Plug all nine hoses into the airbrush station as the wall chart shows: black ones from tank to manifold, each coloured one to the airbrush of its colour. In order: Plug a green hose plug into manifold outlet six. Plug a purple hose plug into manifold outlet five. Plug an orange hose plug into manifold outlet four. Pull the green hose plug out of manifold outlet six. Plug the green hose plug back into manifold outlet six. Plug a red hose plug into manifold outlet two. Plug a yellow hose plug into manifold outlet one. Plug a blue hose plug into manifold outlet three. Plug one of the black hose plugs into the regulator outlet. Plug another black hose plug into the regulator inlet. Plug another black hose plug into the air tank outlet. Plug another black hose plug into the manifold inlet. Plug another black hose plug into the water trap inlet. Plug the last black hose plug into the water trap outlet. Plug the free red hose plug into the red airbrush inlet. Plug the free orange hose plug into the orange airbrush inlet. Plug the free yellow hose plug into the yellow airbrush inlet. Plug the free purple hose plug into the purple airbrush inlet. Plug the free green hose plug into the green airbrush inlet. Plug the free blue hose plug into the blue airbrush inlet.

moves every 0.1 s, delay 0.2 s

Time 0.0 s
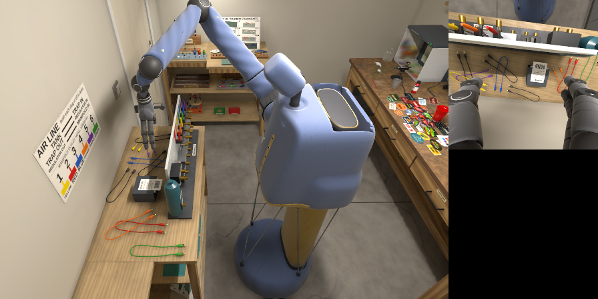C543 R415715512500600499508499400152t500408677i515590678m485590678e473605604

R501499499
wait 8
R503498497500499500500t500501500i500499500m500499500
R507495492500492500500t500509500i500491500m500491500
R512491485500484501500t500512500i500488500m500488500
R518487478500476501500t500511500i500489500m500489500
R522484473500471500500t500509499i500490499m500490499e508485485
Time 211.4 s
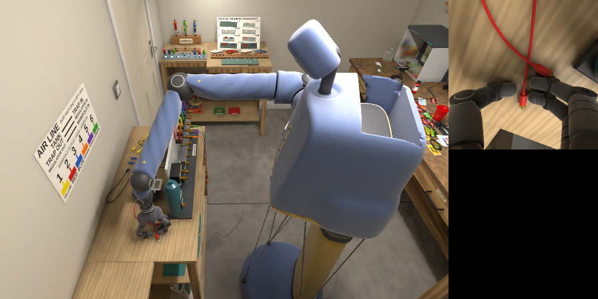C543 R420802430504600492588501548020t500478658i515520660m485520660e456657519

R505493491500499500500
R506499490
R505507492
R503507496
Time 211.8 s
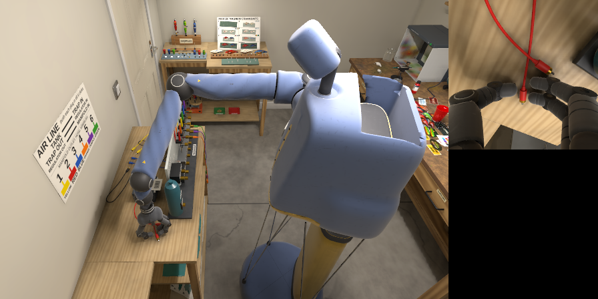C543 R421801428504600492587500548020t500478658i515520660m485520660e456656518

R500502499
hold
Ri500501502
Rt500504500i500498501m500496500
Rt500505500i500497501m500495500
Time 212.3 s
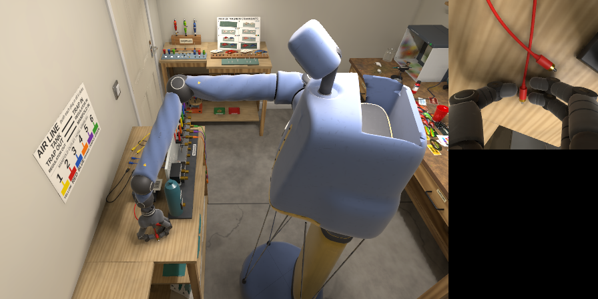C543 R422803426504600492587500549019t500478658i515520659m485520660e456658516

hold
Rt500504500i500497501m500495500
Ri500497502m500495500
Rt500498501i500497502m500499500
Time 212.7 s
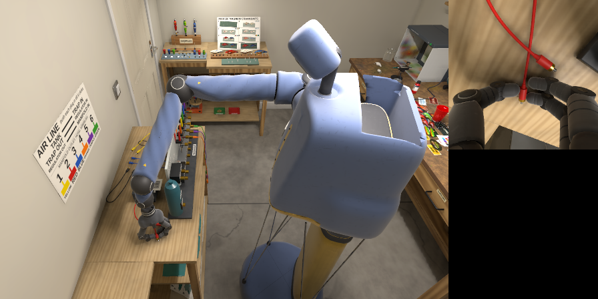C543 R422803426504600492587500549011t500483658i515517658m485516660e456658516

Rt500497500i500497501m500501499
Ri500496501m500501499
Ri500496501
hold
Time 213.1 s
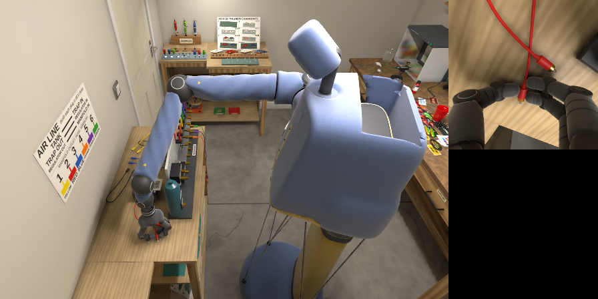C543 R422803426504600492587500549010t500482658i515514659m485515660e456658516

Ri500497501
Ri500496501
hold
Ri500496501
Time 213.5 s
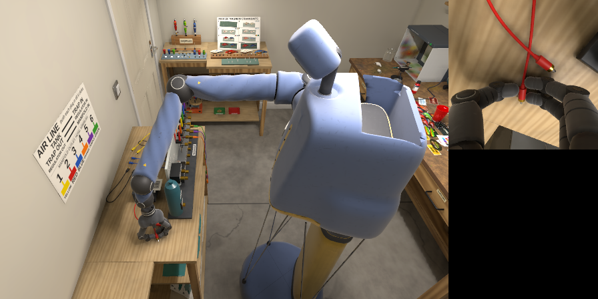C543 R422803426504600492587500549009t500481658i515511659m485515660e456658516

Ri500496501
hold
Ri500496501
Rt500505499i500499500m500498499
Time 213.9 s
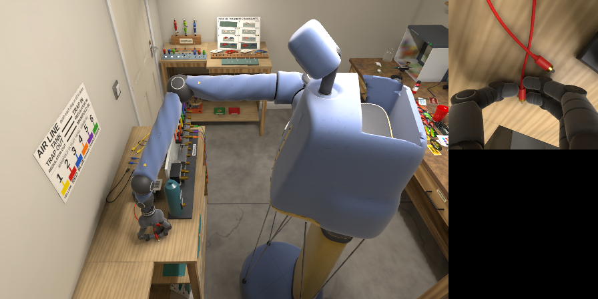C543 R422803426504600492587500548008t500480658i515508659m485515660e456658516

Rt500512494i500494496m500492496
R500501499t500518490i500489493m500487493
Rt500518489i500486492m500485492
hold
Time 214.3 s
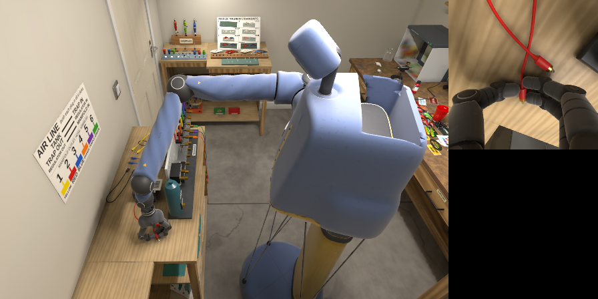C543 R422803426504600492587500548005t500483658i515508659m485514659e456658516

Rt500516491
R500497499
R500494499
R500491500i500486493m500487494
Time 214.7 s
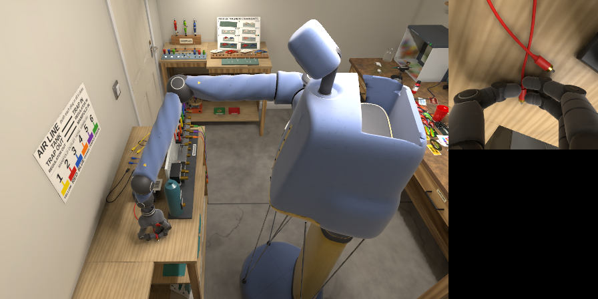C543 R422803426504600492587500549003t500485657i515508659m485513659e456658516

R501488500t500512493i500488494m500489495
R501484500m500490495
R501484499m500489495
R501489499
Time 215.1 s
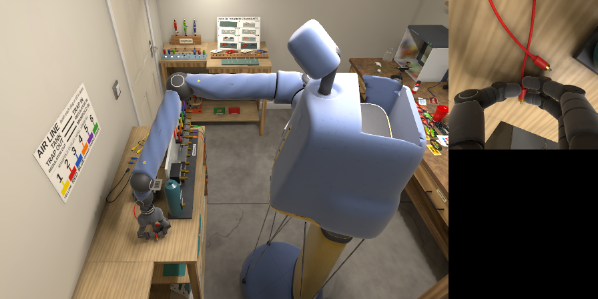C543 R422799426504600492587500549002t500485658i515507660m485512659e456656517

hold
hold
hold
hold
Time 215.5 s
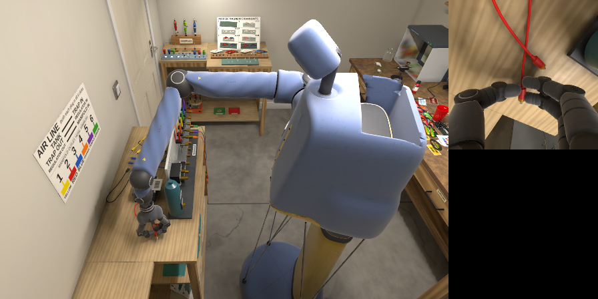C543 R422796426504600492587500548002t500485658i515507660m485512660e456653518

hold
R501499500
hold
R501499500
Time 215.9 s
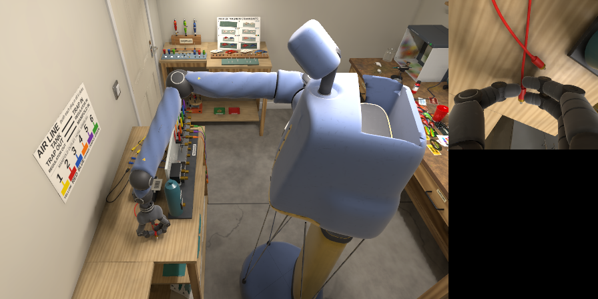C543 R422796426504600492587500549002t500485658i515507660m485512660e456653518

hold
hold
hold
hold
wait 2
